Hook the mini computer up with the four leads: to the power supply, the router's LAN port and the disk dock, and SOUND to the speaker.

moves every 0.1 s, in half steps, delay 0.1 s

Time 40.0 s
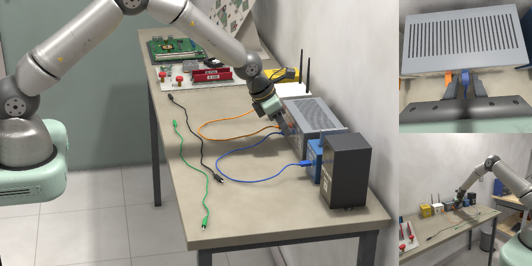C527 R557713657548587508516500401029e456609637

hold
hold
R482484500500494502495
R462468504500486502500
R443466522500472500500
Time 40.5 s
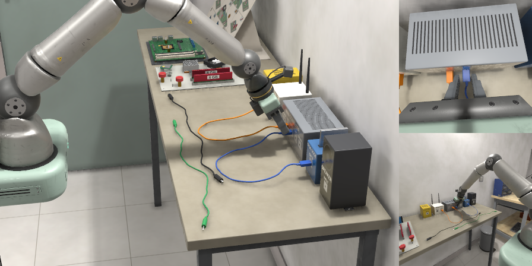C527 R553709657547588511521501402024e453605634

R430474547500460500500
R423484564500456500500
R420494577500454500500
R423502583502454500500
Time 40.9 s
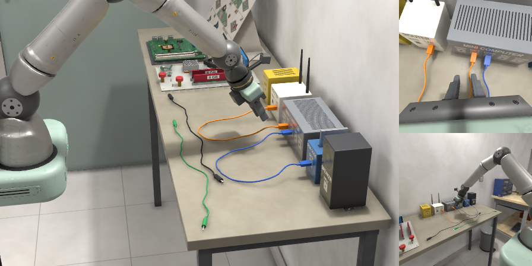C527 R536706671542587525551500414024e447597627

R423504583502454500500
R423504583500454500500
R423504583500454500500
R422504581502454502500
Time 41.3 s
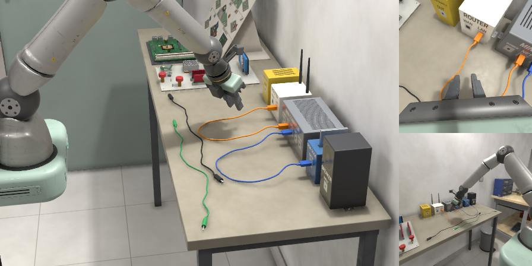C527 R518706689531587538578500438024e446597624

R422504579502454502500
R422504581500454500500
R421504581500456500500
R420504579500456502500
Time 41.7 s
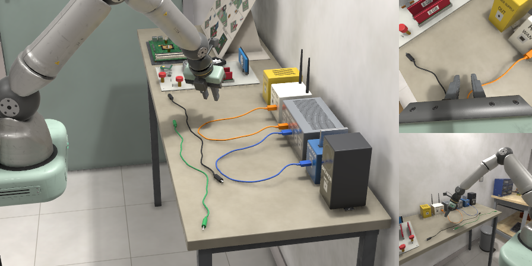C527 R501707707515587547595500469024e449599624

R422504579502454502500
R422504579502454500500
R422506577500456500500
R427510574500456500500
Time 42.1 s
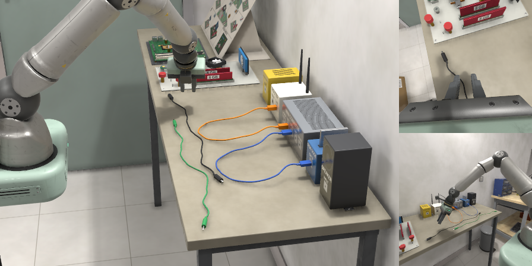C527 R483708725498587549600500503024e453604629

R438514568502456502500
R455520550502464502500
R473522530500476500500
R489514515500486500500
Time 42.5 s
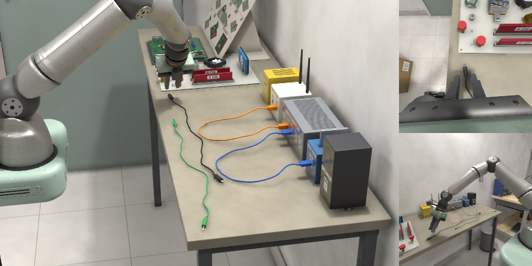C527 R472712736484587547595500530024e459612636

hold
hold
R498500500
R500502502
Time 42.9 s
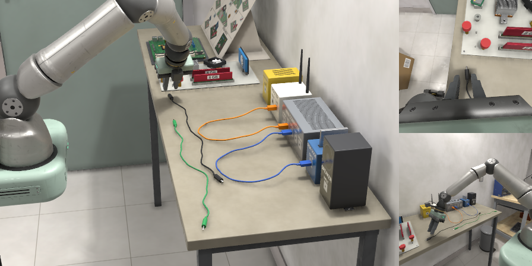C527 R472713737483586547595501532024e460613636

R501514506
R500528510500502500500
R500534512500502498500
R500532510
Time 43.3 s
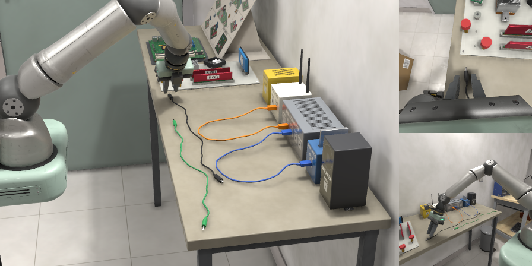C527 R472718739484587547595500532024e461616639

R500526508
R499516504
R498506502
R500502500
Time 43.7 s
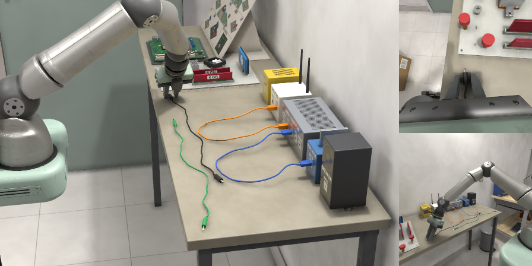C527 R472722740484587547595500532024e462618641

hold
hold
R500500500500500500476
hold
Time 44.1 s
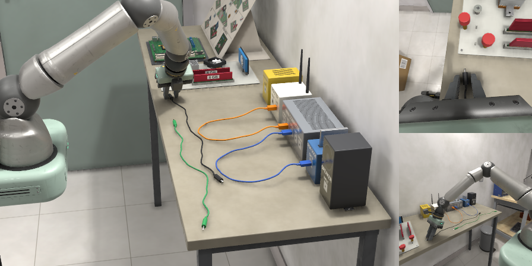C527 R472722740484587547595500531012e462618641

hold
hold
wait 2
R500482502500508500500
R506464501500518500500
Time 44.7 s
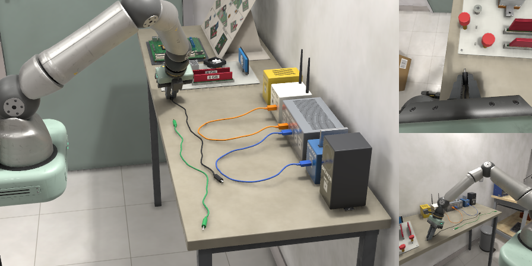C527 R472721740486587548596500529011e461617641

R524452497500534500500
R546452495500550500500
R565462491500556500500
R580478490500556500500
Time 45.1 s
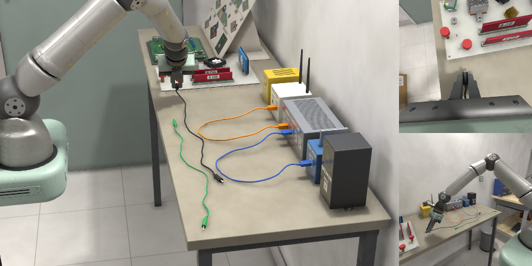C527 R482711739502587550600500495011e452605643

R587490488500556500500
R587496487500558500500
R587498485500558498500
R587500485500556498500
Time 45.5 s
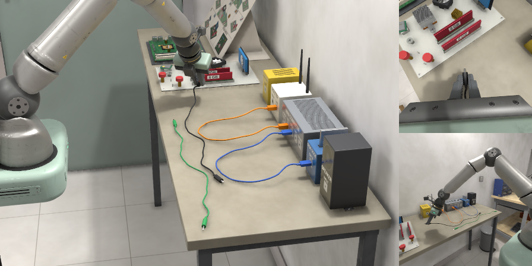C527 R501710736523587544588501453011e445603653

R585500485500556498500
R586504483498558500500
R584504483498558500500
R583506485500556500500
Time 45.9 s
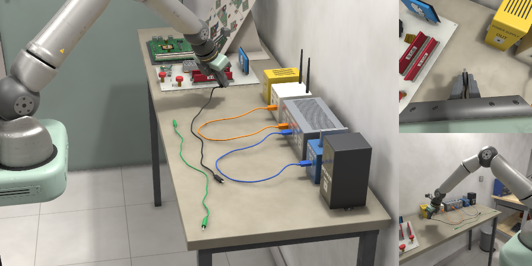C527 R520710732539587530559501420011e440607667

R579508488500556498500
R571514490498556498500
R550516496498546498500
R532514498500532498500
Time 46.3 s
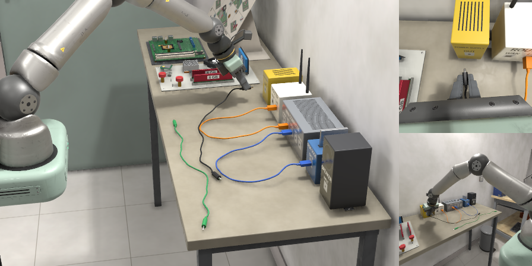C527 R536712730548587512523500403011e439619681

R516508499500516500500
hold
hold
hold
R510502500
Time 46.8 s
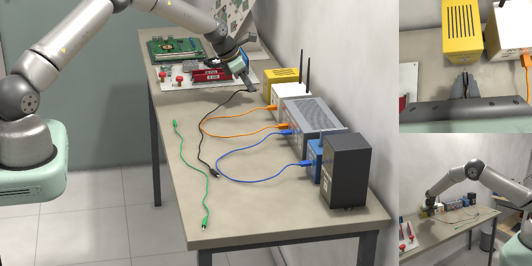C527 R538713730549587508516500401011e439622683

R520502498
R520502500
R517500503
R513500504
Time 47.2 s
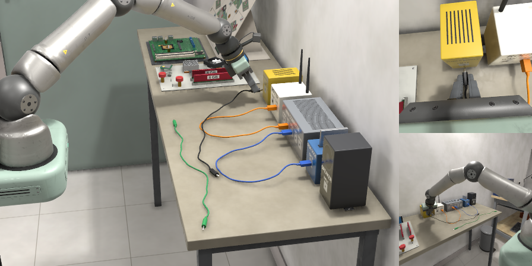C527 R541713730549587508516500401011e443625683

R513500502
R515500501
R519500502
R523500503500500498500
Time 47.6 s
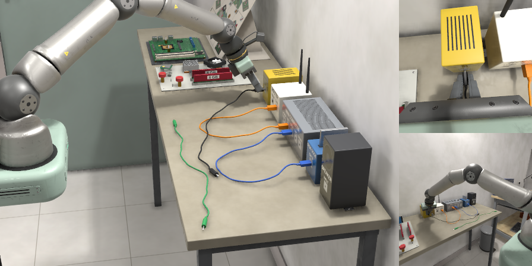C527 R544713731549587508516500401011e445628682

R523502503
hold
R519500502
hold
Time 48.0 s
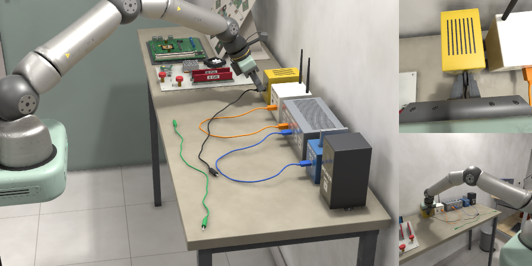C527 R545713731547588507516499401011e446629682

hold
R508500500
R500502500
R498500498
R498500498
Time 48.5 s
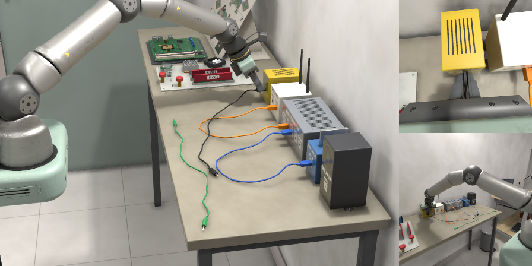C527 R545713731549587508516500401011e445628682

hold
hold
R498500498500500500513
hold
hold
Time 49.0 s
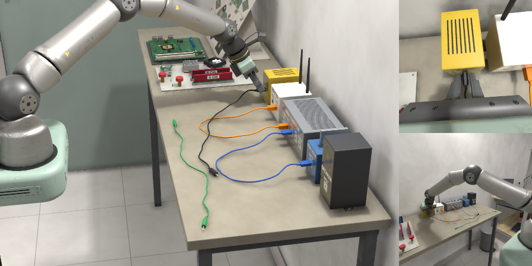C527 R545713731550586508516500401024e444627682

R500500502
hold
hold
hold
R485484495500504500500
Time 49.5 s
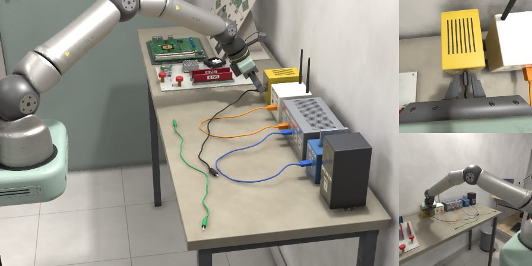C527 R545713731550586508516500401024e444627683

R469470486500510502500
R458464464500518502500
R457472437498524500500
R457482419498528500500
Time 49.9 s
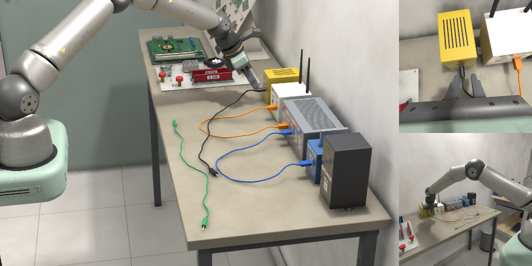C527 R538707725550587503506500400024e436617682

R463492407500530502500
R468500400500530502500
R468502400498528500500
R468504402498528500500
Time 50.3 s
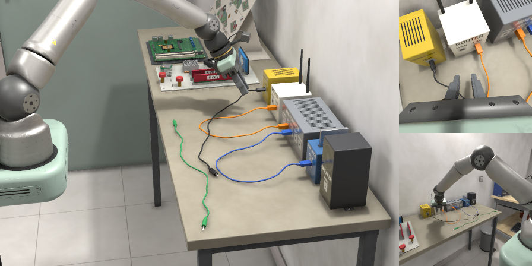C527 R530706704549587492484500401024e428607680

R468504402500530502500
R468504400500530502500
R468504402498530500500
R468504402498530502500
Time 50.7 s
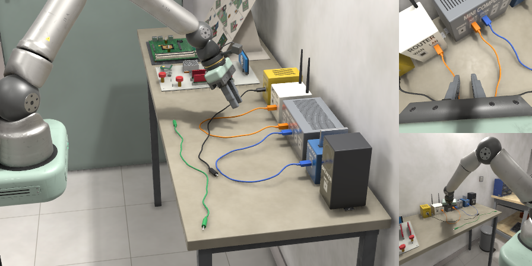C527 R522707682545587482462500407024e423602677

R468502404500528502500
R468504400500528500500
R466504403500528500500
R467504405498530502500
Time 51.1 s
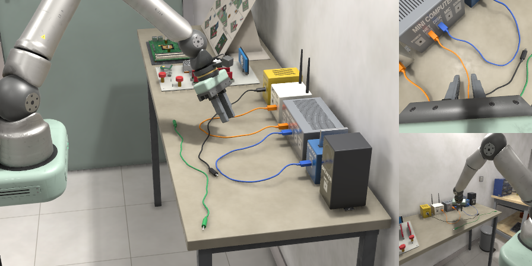C527 R515707660540587473443500418024e421598674

R468504402498530502500
R468504402500528500500
R468504402500528500500
R472510410500530502500
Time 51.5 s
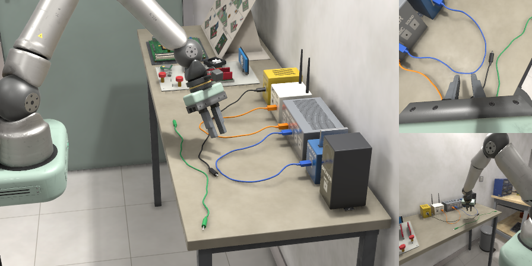C527 R508708638532588465426500433024e423596670

R478516419500528502500
R488520441500522500500
R497522464500516500500
R501514484
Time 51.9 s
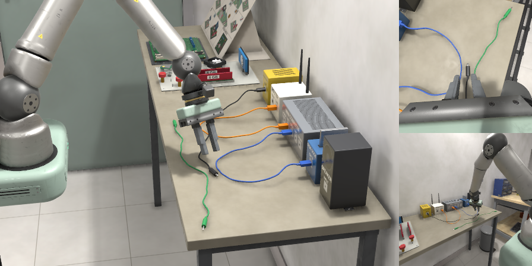C527 R504712622524588459414500448024e428599669

R501504496500502500500
hold
hold
R504514497498502500492
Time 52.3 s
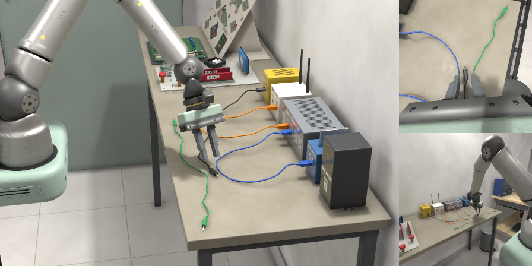C527 R504713621523588459413500450024e429599669

R505528493
R507534493500502500500
R504530491
R503524493
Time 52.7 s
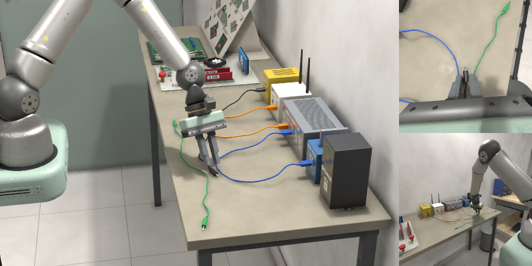C527 R505719620523588458412500452016e434603670

R502516498
R502508500
hold
hold
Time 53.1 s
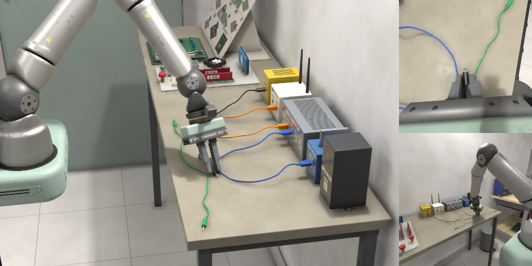C527 R506722619523588458413500452016e436605670

hold
R500500500500500500484
hold
hold
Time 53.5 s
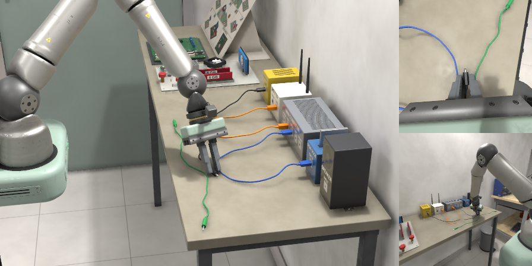C527 R505722619523588458413500452011e436605670

hold
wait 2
R500476500500494500500
R503450504500486500500
R512432520500472500500
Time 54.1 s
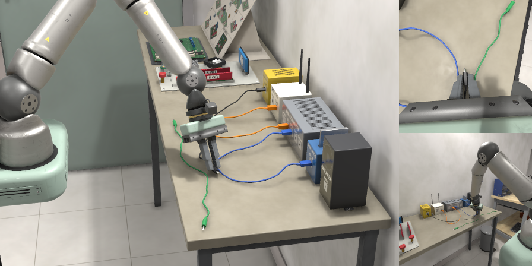C527 R506717619525588460415500447011e432601668

R528428539500460500500
R544442565500456500500
R556466585500454500500
R564486595500454498500
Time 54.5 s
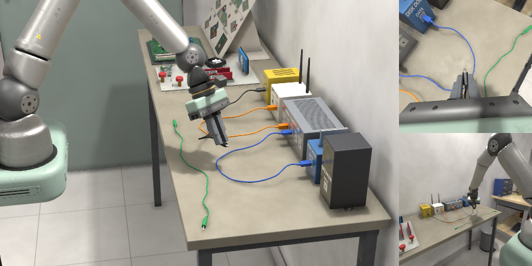C527 R515704633537588470437499422011e426593662

R564496595500454498500
R562500596500454500500
R563502598502452500500
R562504596502452500500
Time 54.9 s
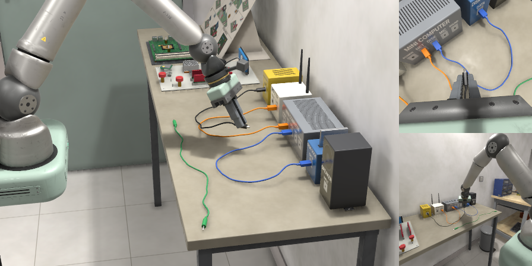C527 R529704655545588484469499405011e432596660

R563510591502454500500
R563522581502454500500
R560532563502456500500
R548536537502464500500
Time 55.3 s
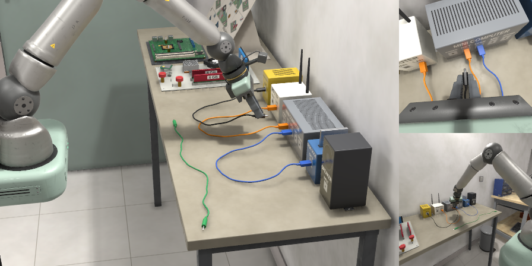C527 R543708673548588501503500400011e444603654

R532532516502474498500
R515520505502486498500
R504506501500496500500
hold
